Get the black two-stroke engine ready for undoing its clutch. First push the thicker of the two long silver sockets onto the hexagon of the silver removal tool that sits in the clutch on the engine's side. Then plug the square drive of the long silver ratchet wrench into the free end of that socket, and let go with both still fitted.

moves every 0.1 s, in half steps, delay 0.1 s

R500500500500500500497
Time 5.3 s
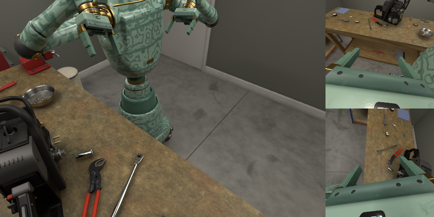C543 R451581403534574442454459421110e374582426 L514596486457550425419516557110e573611575

R497508493500510498500
R491522484499524494497
R486532479500532492500
R486536477500534492496
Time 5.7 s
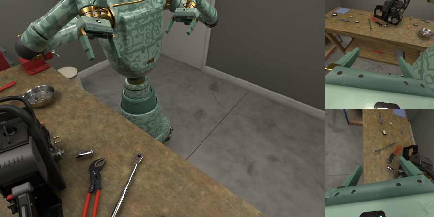C543 R449587399526572436439461431100e374585426 L514596486457550425419516557110e573611575

R487536475500536492500 L500498502
R487536475500536492497
R486536477500534492500
R484536476500534492497
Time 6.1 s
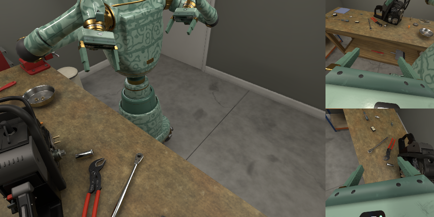C543 R447594394515571431423465447097e374586426 L514596486457550425419515557110e573611575

R484534478500536492500
R486534479500536492497
R488536479500534492500
R486536479500534492496
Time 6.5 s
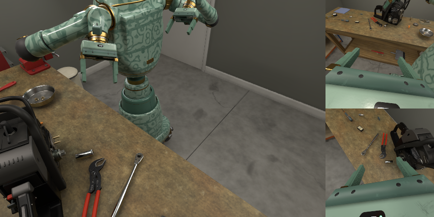C543 R443603388499570429408471473087e374584425 L514596486457550425419516557110e573611575

R486534479500534492500
R486534479500534492497
R486536479500536492500
R488536481500536492497
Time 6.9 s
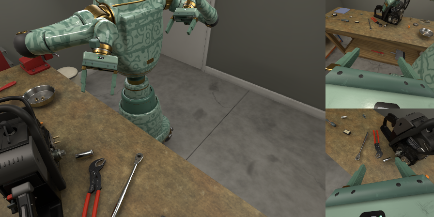C543 R440611384484570431403476499081e376578424 L514596486457550425419516557110e573611575

R488536481500534492500
R488536481500534492497
R488536481500534492500
R488536481500534492496
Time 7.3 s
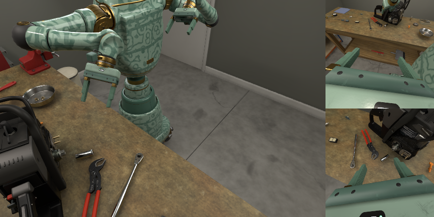C543 R438618380472571435404481521078e382569421 L514596486457550425419516557110e573611575

R488536481500534492500e529478488
R488534481500534490497
R487536483502534490500
R487536483502534492497
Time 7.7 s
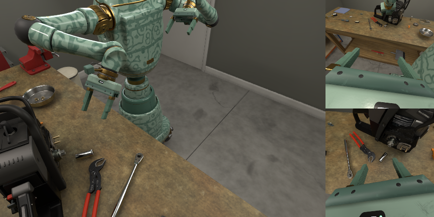C543 R434627375459574446413488549068e388564419 L514596486457550425419516557110e573611575

R489536483500534492500
R489536483500534492497
R489536483500534490500
R489536482500534490496
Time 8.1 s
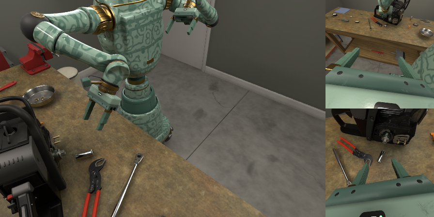C543 R432634371452576455426493567065e396562416 L514596486457550425419516557110e573611575

R489536483500534492500
R489536483500534492497e529514488
R489536483500536490500
R489538483500534490497
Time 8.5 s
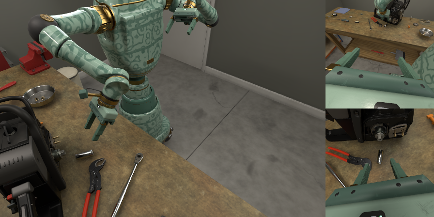C543 R430643367446579471449498586055e403564414 L514596486457550425419516557110e573611575

R491538482500534492500
R491536482500534492500
R494526489499526494500
hold
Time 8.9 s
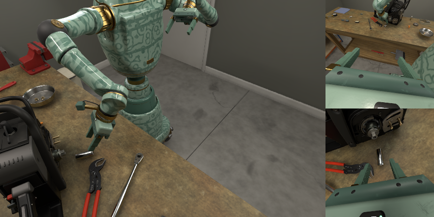C543 R428650364445581482469500595055e409567412 L514596486457550425419515557110e573611575

hold
hold
hold
hold
hold
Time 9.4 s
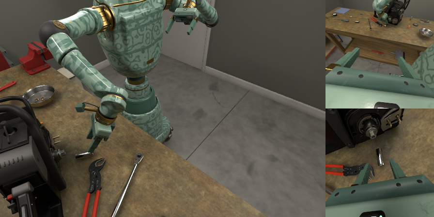C543 R428650364445582482468500595055e409567412 L514596486457550425419515557110e573611575

hold
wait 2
R491524496500500498494e507506497
R481548492500500498489e515512495
R480554490e519516496
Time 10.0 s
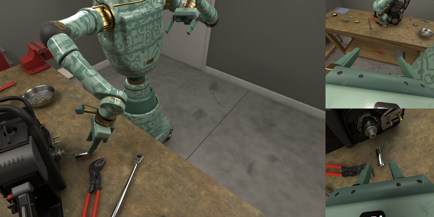C543 R426655363446582482469500595044e411568411 L514596486457550425419516557110e573611575

R481548492e519512496
R483536494e513512497
R487522495e507510497
R490510498e502504498
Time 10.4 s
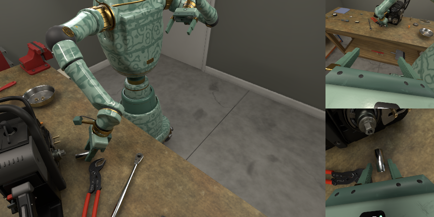C543 R423664361446582482469500595044e414571410 L514596486457550425419516557110e573611575

R496504499500500500497
R500500502
R500500500500500500460
R500500500
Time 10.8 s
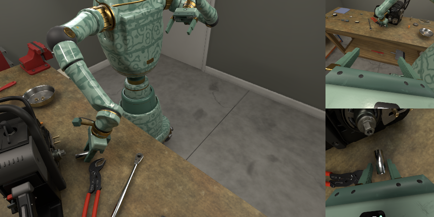C543 R422664361445582482469500595024e414571410 L514596486457550425419516557110e573611575

hold
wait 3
R496494501484496497500
R494488501471492494500
R493484503465490493500
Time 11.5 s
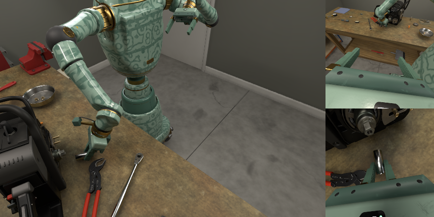C543 R422663361447581475467507594024e410568411 L514596486457550425419515557110e573611575

R495484503465490493500
R495484503467490493500
R495484503467492493500
R493484503465492493500
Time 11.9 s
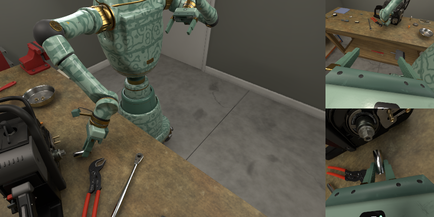C543 R421660362455573448461536585024e402566413 L514596486457550425419515557110e573611575

R494482501465490493500
R495480497467490493500
R493480494467490493500
R491478492465492493500
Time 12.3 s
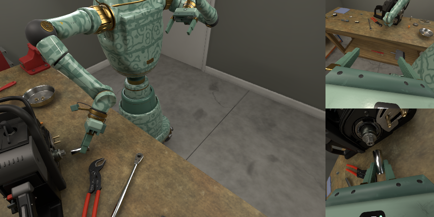C543 R419656361464560428457558570024e395568415 L514596486457550425419515557110e573611575

R492478490467492493500
R495486495480494496500
R496496499492498498500
hold
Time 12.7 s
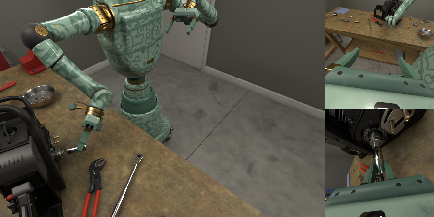C543 R418653360469549418457570558024e391570416 L514596486457550425419515557110e573611575

hold
hold
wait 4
R494498499
R490500498
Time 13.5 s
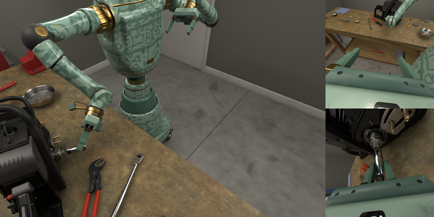C543 R418653360469548418457570558024e390571417 L514596486457550425419515557110e573611575

R490500498
R493498496
R495496497
R496496499
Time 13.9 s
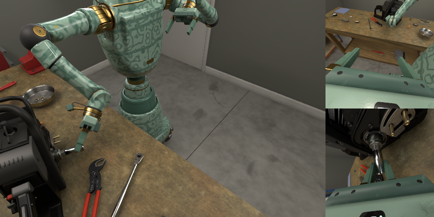C543 R417653359469549418457570558024e389571417 L514596486457550425419515557110e573611575

R496494499
R496494499
R498494500
R500492500
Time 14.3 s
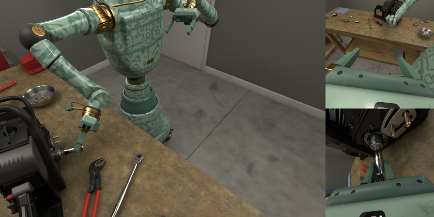C543 R416653359469549419458570558024e388571418 L514596486457550425419515557110e573611575

R500492500500500500500
R500492500500500498500
hold
R500492502498500498500 L500500502
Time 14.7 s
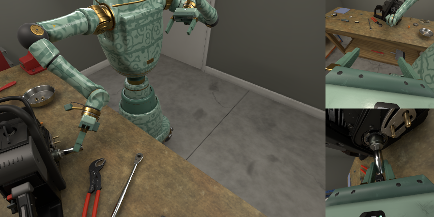C543 R416653359470551419459569559024e387570418 L514596486457550425419516557110e573611575

R499492504500500498500
R497492504500500498500
R497492504501500496500
R498492502501500494500
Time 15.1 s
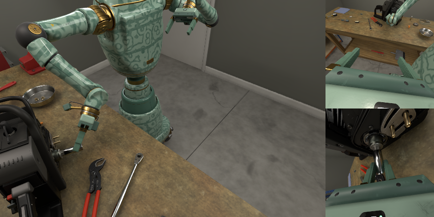C543 R416652359472553420461570560024e385569419 L514596486457550425419515557110e573611575

R498492502501500494500
R498492500501500494500
R498494500503500495500
R498494500503500495500
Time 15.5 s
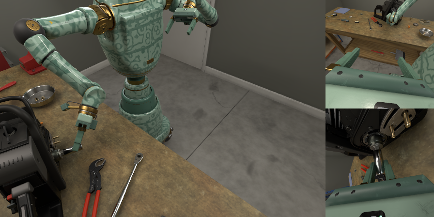C543 R416652359475557422466570562024e384566420 L514596486457550425419515557110e573611575

hold
hold
hold
R496498499
R493498496
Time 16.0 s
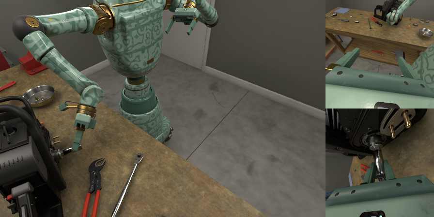C543 R416652359477559423467570563024e384565421 L514596486457550425419515557110e573611575

R491498496
R491496496
R489498494
R489498494
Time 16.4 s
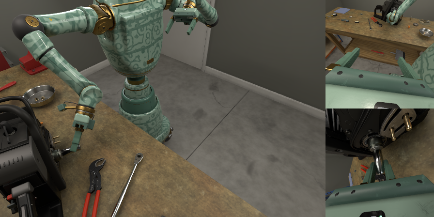C543 R414652358477559423467570563024e384564421 L514596486457550425419515557110e573611575

hold
R495498497
hold
R495498497500500502500
R495498497505500505500
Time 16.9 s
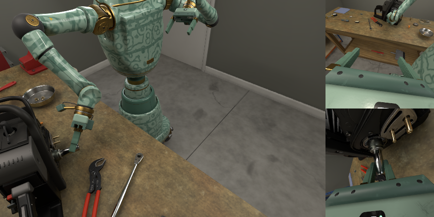C543 R414652358477559423467570563024e384564421 L514596486457550425419515557110e573611575

R496498497513500509500
R496498499516500511500
R496498499516500511500
R496498497511500508500
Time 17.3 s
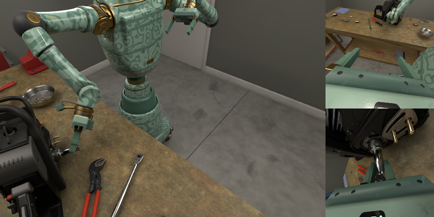C543 R414652358473566430463560571024e388560420 L514596486457550425419515557110e573611575

hold
hold
R498498500
R502498500
hold
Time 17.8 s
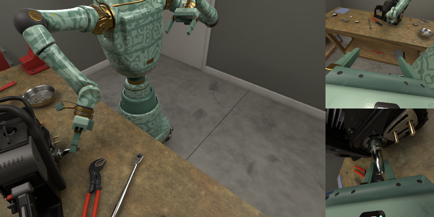C543 R414652358472567431462558572024e389560420 L514596486457550425419515557110e573611575

hold
hold
R502496500500500500518 L500508492494498501497
R503494505 L499518484490496500495
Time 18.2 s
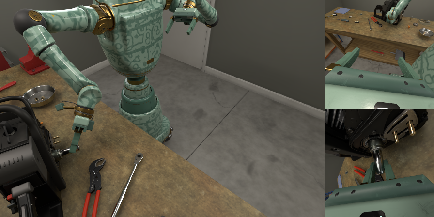C543 R414652358472567431462559572039e389560420 L514597485457549424419516556110e573612575

R512484523 L498522479488496500500
R525470540 L498520479487496502497
R535464550504498501500 L500520482487496502500
R546464554510492500500 L500520482487496502497
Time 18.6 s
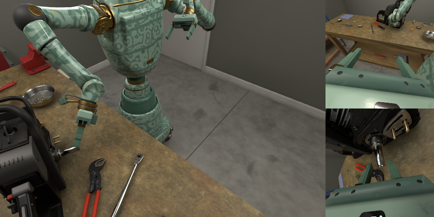C543 R419646365472567431462558572042e390554421 L513602481459541419417520552102e569619576

R563478550527478499500 L500522482487496502500
R577494542541466498500 L498522479488496500497
R585504532547458499500 L498520479488496500500
R591506514544456505500 L498520479487496502500
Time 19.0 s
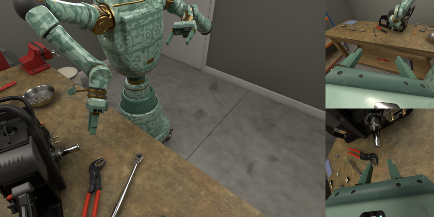C543 R434644374486583446445539574042e395546423 L513606476461533414416525548096e565626577

R596510481530454514500 L500522482489496502500
R600514449516450524500 L502522480487496502495
R596518430504452529500 L500520480487496502500
R594518421496452532500e612542472 L498520481487494502497
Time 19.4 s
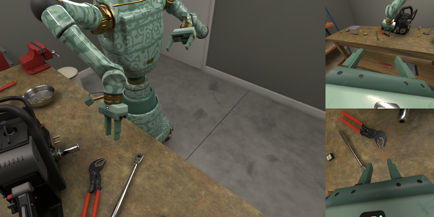C543 R457647362487587453415515551042e415548416 L513612471464524410414528542088e559633579

R592516417493452533500e595564474 L500520482488494500500
R585516421492456529500e584570480 L497518483490496500500
R553512452494474517500e551544492 L498512489494498501500
R518504483497490505500
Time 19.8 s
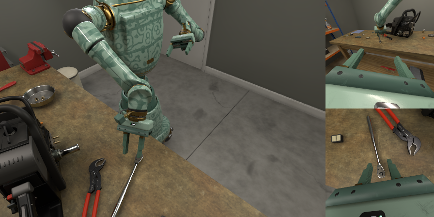C543 R471650349484583447404500529042e433560413 L513615468466518408413530538088e554638580

hold
hold
hold
hold
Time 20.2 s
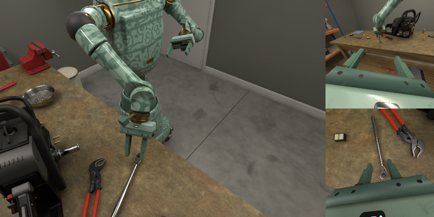C543 R471650349484583446404500528042e433561413 L513615468466518408412530538088e554638580

hold
hold
hold
R500498500
Re500500500 L500502500e496512497
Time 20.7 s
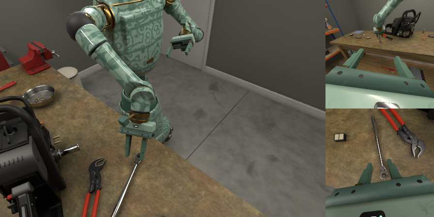C543 R471650349484583446404500528042e433561413 L513615468466518408412530538088e554638580

R500496502e496502499 L500510500e493524496
Re492504498 L500520500e491532496
R500496500e490508498 L500526500e493538496
Re488510498 L500530500e493544494
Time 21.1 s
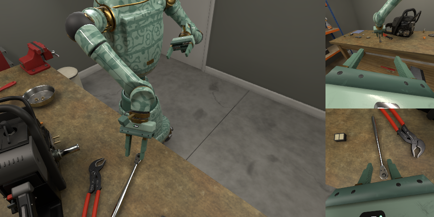C543 R471650349484583446404500528042e431562412 L513618468466518408412530538088e552644579

Re488512500 L500534500e493550493
Re488514500 L500536500e495552493
Re486516499 L500538500e497552493
Re486516499 L498536502e497550493
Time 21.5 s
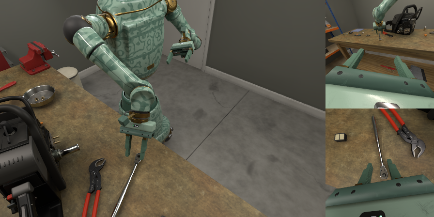C543 R471650349485583446404500528042e429565412 L513627468466518408412530538088e551655578

Re488516500 L498534502e497546495
R500500500e492514500 L500530502e497540495
Re494512499 L500522502e497532495
R500502500 L498514502e495524495
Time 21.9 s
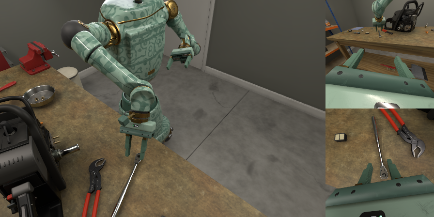C543 R471650349484583446404500528042e426568412 L513634468466518408412530538088e551664577

L498508500e495514497
R498500502 L498502500
hold
L500500502
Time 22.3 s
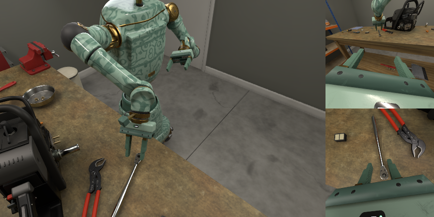C543 R471650349484583446404500528042e426568412 L513635468466518408412530538088e550666576

hold
hold
R495524485500500500496
R490548467500500500491
R490558459
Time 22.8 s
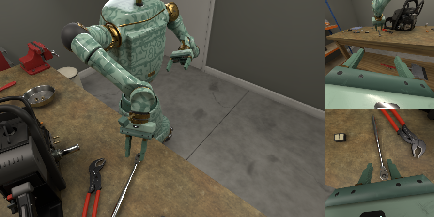C543 R470655346484583447404500528033e428572410 L513635468466518408412530538088e550666576

R491552463500500500496
R491542472
R494528480
R496514489
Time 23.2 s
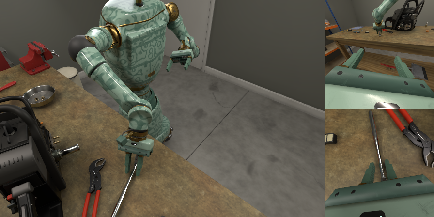C543 R469664340484583447404499528029e431579408 L513635468466518408412530538088e550666576

hold
R499506496498500500471
hold
hold
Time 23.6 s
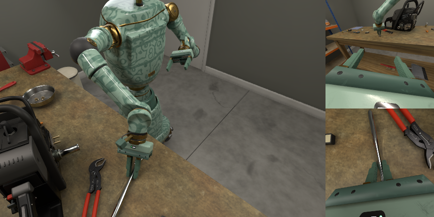C543 R469664339484583446404500528012e431579408 L513635468466518408412530538088e550666576

R498506498
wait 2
R498472498 L506498491495500497500
R500438500500500498500 L512496482489498494497
R504412511499504494500 L512492480487498491500
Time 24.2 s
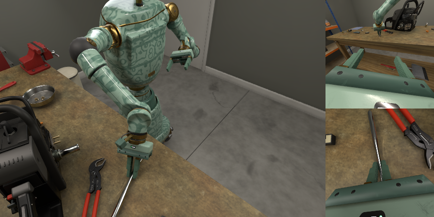C543 R468661339484583447404500528012e429576409 L514635466467516407413532537088e550666576

R508408530498512489500 L512492482487498491500
R516416554500524482500 L514492482487498491500
R523430576499534473500 L516494481487498491497
R525438589498540469500 L514494482487498491500
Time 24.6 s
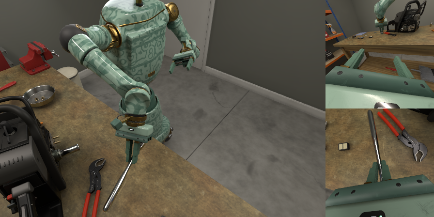C543 R471644347487585448409511540012e423565414 L517633462469509405415541532082e550666574

R526440593499542467500e471460525 L514492482487498491500
R528440593499542465500e471466525 L514492482487498491500
R528442593501542465500e476464528 L512494480487498491496
R528444593501542465500e481468525 L514494480487498491500
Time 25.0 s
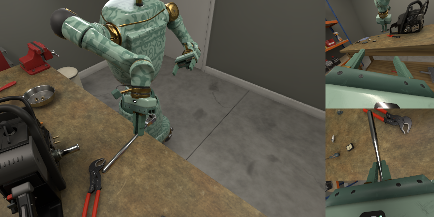C543 R478630369494587451435534568012e417556420 L520632457471502404418551526078e551666572

R529446588501542465500e483474521 L514492482487498491500
R530454573506542469500e493484513 L514494482487498493500
R531462559512542470500e502488509 L514496480487498491497
R534470544518542471500e507492506 L514494480487500491500
